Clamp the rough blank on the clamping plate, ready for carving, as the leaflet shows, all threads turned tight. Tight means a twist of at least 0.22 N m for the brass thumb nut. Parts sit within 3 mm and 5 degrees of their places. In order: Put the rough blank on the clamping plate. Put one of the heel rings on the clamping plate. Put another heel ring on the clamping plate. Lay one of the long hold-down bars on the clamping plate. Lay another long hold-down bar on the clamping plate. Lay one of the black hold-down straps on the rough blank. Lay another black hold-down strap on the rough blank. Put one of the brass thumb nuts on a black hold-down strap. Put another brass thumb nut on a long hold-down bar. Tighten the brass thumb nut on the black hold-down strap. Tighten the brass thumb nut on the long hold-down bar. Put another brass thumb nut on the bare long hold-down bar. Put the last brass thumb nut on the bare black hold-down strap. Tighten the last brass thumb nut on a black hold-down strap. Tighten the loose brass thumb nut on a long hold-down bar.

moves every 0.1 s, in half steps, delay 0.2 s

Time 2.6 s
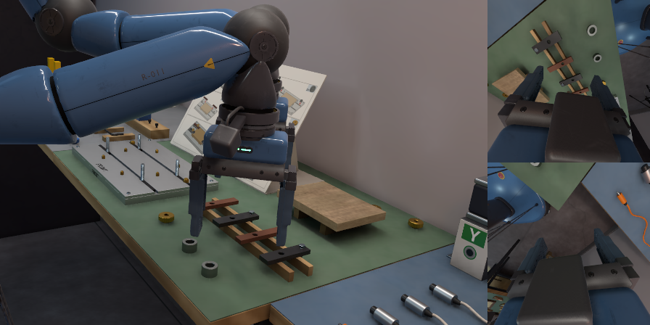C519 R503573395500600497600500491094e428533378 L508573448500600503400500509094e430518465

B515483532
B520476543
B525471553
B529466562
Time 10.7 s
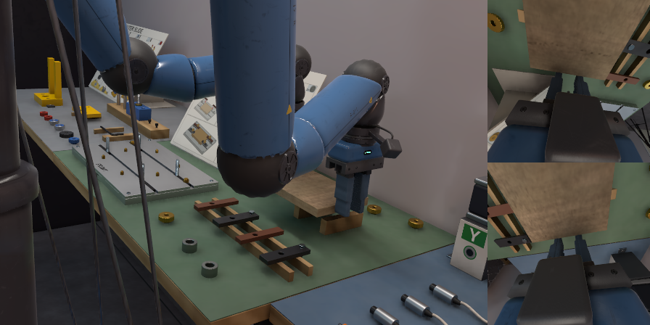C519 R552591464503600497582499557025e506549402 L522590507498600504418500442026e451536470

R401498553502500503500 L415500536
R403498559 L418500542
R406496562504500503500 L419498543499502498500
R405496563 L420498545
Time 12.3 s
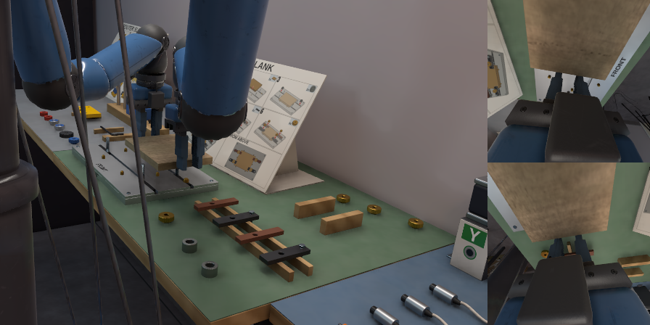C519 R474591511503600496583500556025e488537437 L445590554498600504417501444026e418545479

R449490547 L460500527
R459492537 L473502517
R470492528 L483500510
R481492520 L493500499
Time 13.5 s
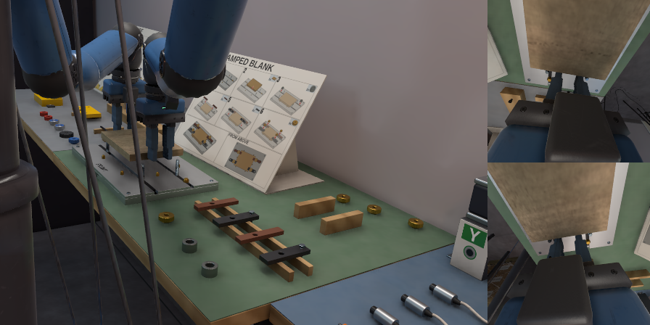C519 R460593522503600496583500556025e482529448 L431592565498600504417500444026e415542485

R493518508 L506530490
R493514508 L506526490
R493512508 L506520490
R494508510 L504514491
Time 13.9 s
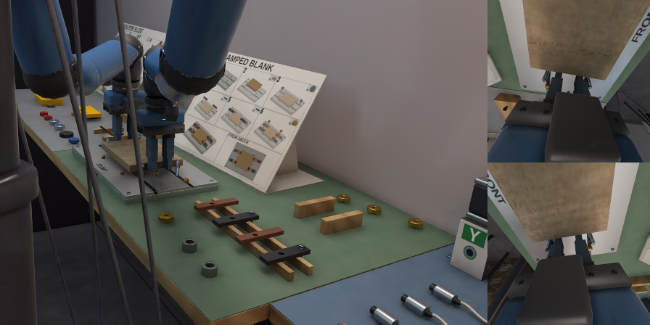C519 R460599522503600496583500556025e482528449 L431600566498600504417500444026e415542485

R492502511 L504512491
R492498511 L504506491497500499500
hold
hold
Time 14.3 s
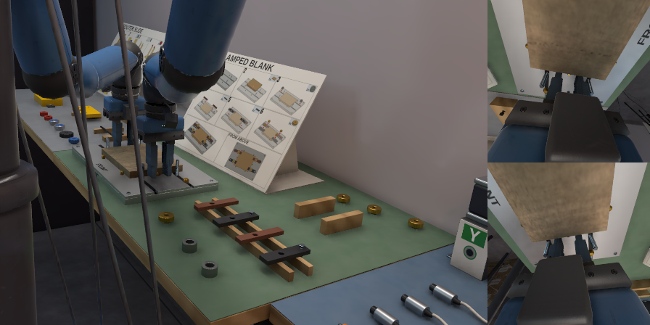C519 R460602522503600496583500556025e482527450 L431602566498600504417500444026e415542485

R497494504 L502502495
R501492497 L498502501
R503494494 L496500505
R506498490 L493496508
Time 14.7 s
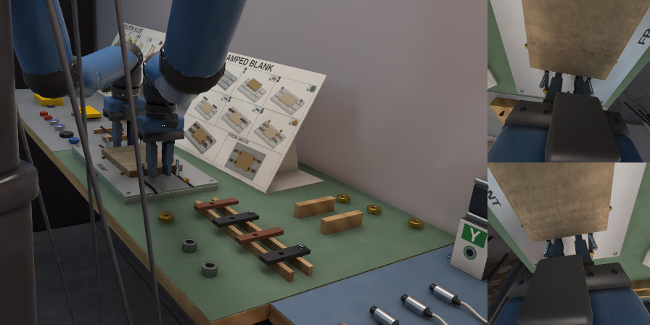C519 R460601522502600497583500556025e482528449 L431602566498600503417500444026e415542485

R505500493 L495496507
hold
hold
hold
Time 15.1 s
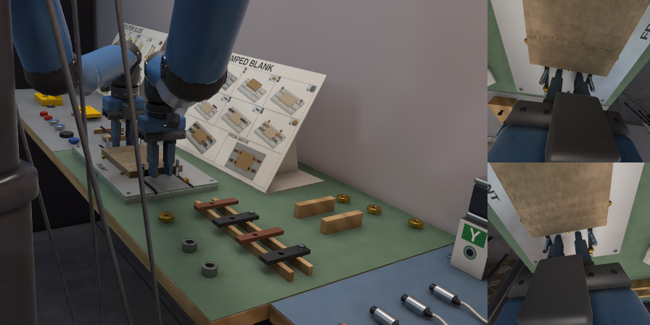C519 R461601521502600498583500556025e483530446 L430602567498600503417500444026e415541487

R503470498500502500500 L501474497
R515442494500504500500 L505448488500504500500
R550442479500514500500 L519440457500514500500
R589458462500522500500 L535446423500524500518
R612476451500528500500 L547466400500530500500
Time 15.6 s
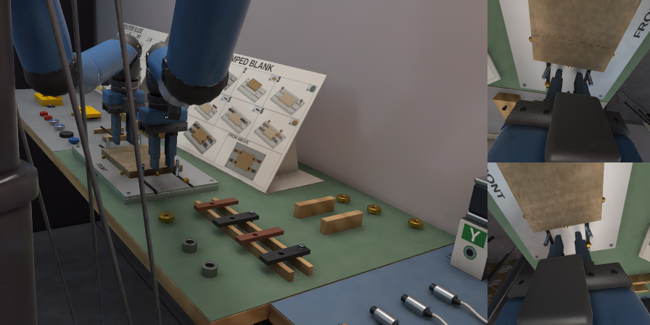C519 R463595521502600498584500555025e484532445 L431597566499600503416500445026e415542486

R620490449500530500500 L553486390497534499500
R620498449500530500500 L552496388497536499500
R619500451500530500500 L550500389497536499500
R618500452500530500500 L550502389497536499500
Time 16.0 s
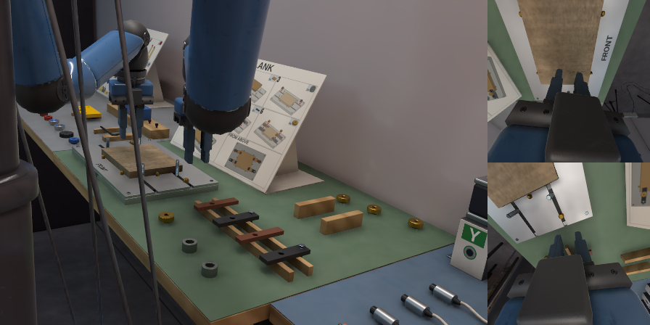C519 R488588510501600498594500535025e496542431 L441588544499600503405500468026e414548467

R619500451502530499500 L550502389498534501500
R620500449502530499500 L552502388498534501500
R617500450500530500500 L552500388497536499500
R608500455500528500500 L552500388497536499500
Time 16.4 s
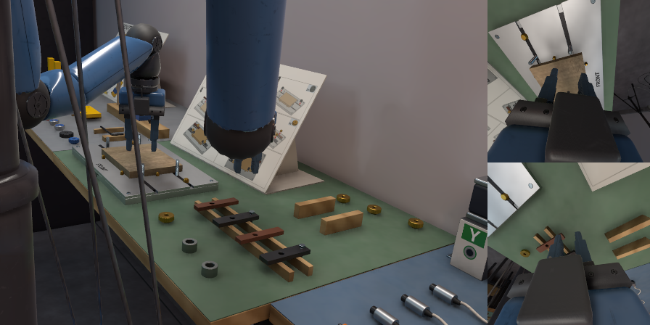C519 R511588501500600499599500516025e502545423 L451589523500600502400500490044e411550455

R595502460501524497500 L553502390497536499500
R569502472501518497500 L551502391497536499500
R546500483499512498500 L550500389497536499500
R523498492 L551502386497536499500
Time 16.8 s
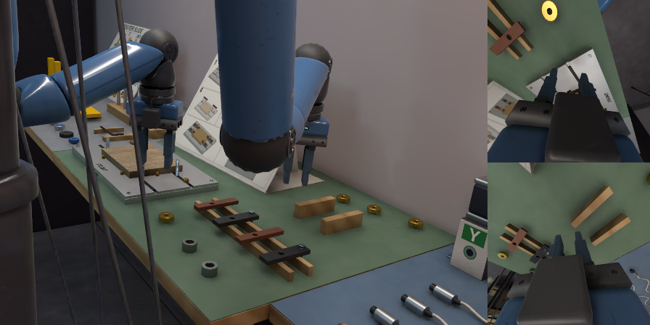C519 R534588490500600500600500495025e508546417 L463589498500600502402499518044e404550446

L552502388497536499500
R500500500 L552502388497534499500
L551506391497534499500
L545516404497530499500
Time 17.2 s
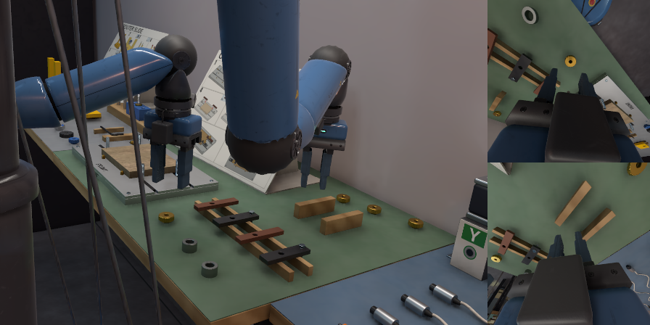C519 R541588488500600500599500489025e510546416 L474589474500600501410499543044e401550446

L537524419498526501500
L526530449497516499500
L513530474497508499500
L504520491
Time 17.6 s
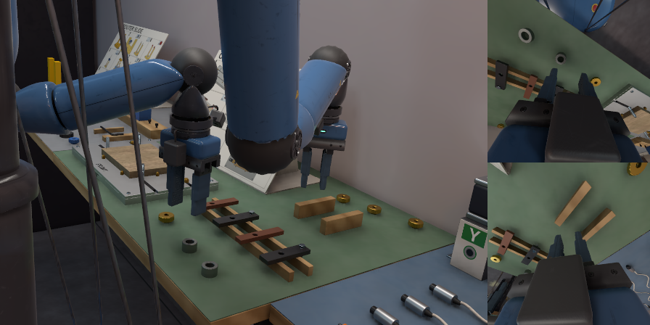C519 R541588488500600500599500490025e510546416 L483592453500600501422499563044e405550449

hold
hold
L499500498
L499502498
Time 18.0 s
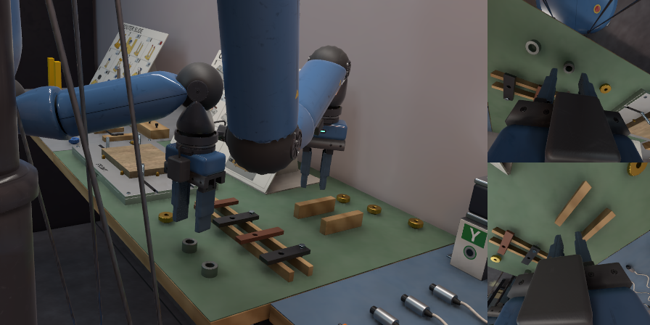C519 R541588488500600500599500490025e509546416 L485596450500600500424500566044e406550449

L500514500
L498528501
L497538499
L499542498
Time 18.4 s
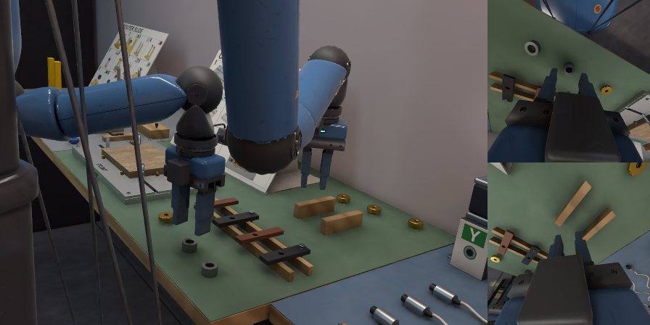C519 R541588488500600500599500490025e509546416 L485599450500600500424500565044e405550449

L500534500
L500522500
L500510500
hold
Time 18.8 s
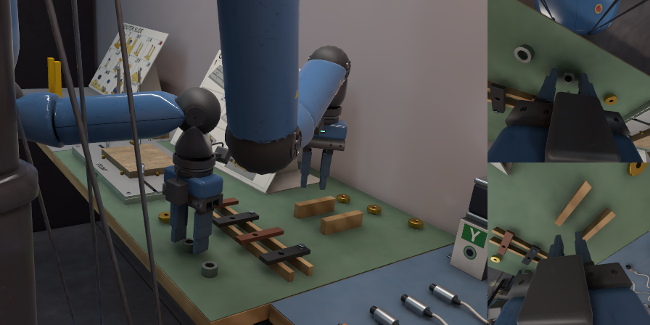C519 R541588488500600500599500490025e509546416 L485606450500600500424500565044e405550449

hold
L500500500500500500460
L500500500500500500460
L500498500500500500460
hold
L500500500500500500460
hold
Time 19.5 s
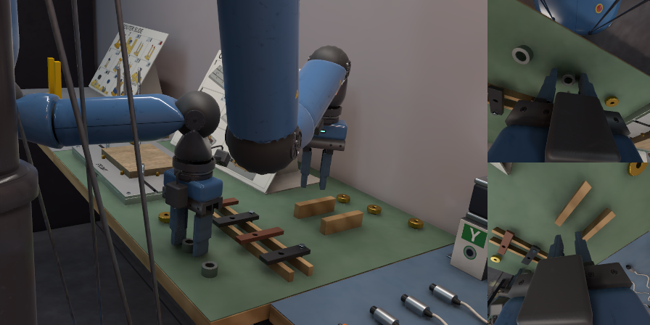C519 R541588488500600500599500490025e509546416 L485607450500600500424500565033e405550449

hold
hold
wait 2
R483500478500496500500 L500472500
R463500454500490500500 L497442504502498499500
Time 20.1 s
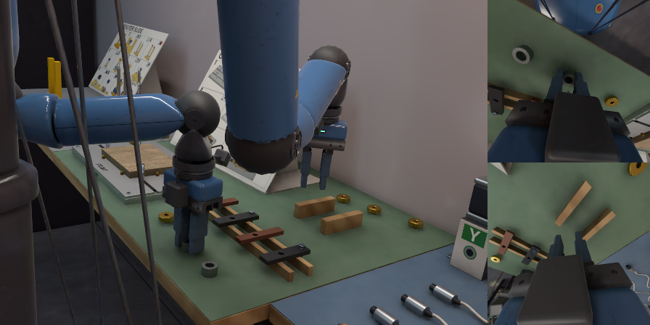C519 R541588488500600500599500490025e509546416 L485607450500600500424500566025e405550449

R442500429500484500500 L490422524502488499500
R429498411500482500519 L479420548500478500500
R423500403500480500500 L469448579500464500500
R420500403500478500500 L459482606501452502500
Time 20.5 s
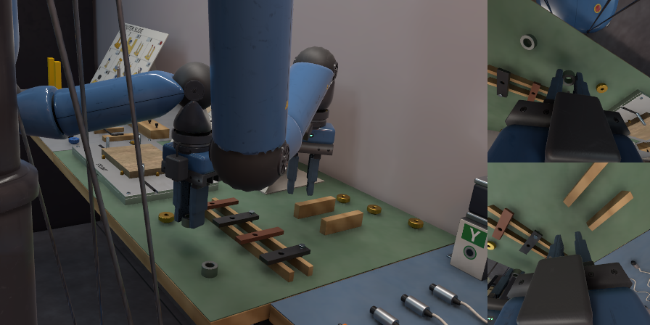C519 R531589477500600500600500498025e505549407 L483594454501600500421501561025e404550449

R421500404499478503500 L455500615501446502500
R422502406499480503500 L454502618501446502500
R421504404498480501500 L454502618501446502500
R425506407500478500500 L456502617503446501500
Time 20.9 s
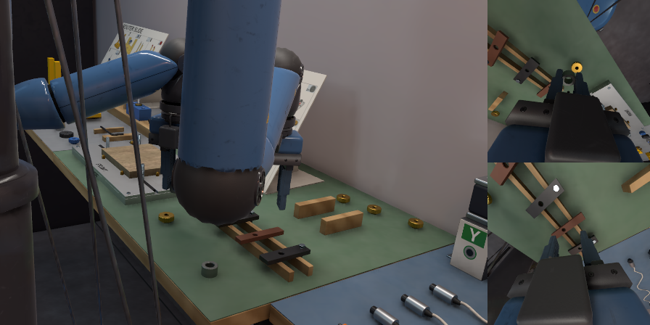C519 R514588455500600500599500515044e497550383 L474590476501600499404501529025e402550447

R434514415500480500500 L454500618503446501500
R445524430498486501500 L454500618501446502500
R464532456499492503500 L454502618501446502500
R482532480499496503500 L455502620501446502500
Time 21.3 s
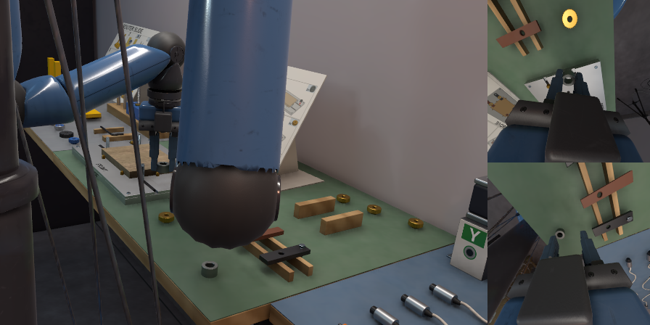C519 R497591434501600500595499530044e501542355 L463590505501600499401500483025e409550450

R492520493 L455502620501446502500
L455500620503446501500
L454500618503446501500
R500500500 L454500618500446500500
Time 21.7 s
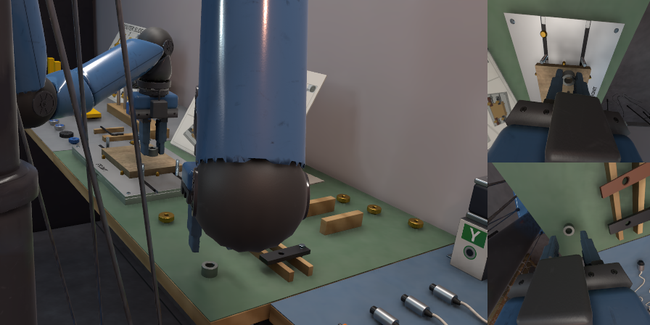C519 R494596431500600500595500532044e504541352 L455590527500600499414500450025e414549459

L452500619500446500500
L452500619503446501500
L454500618501446502500
L456500617501446502500
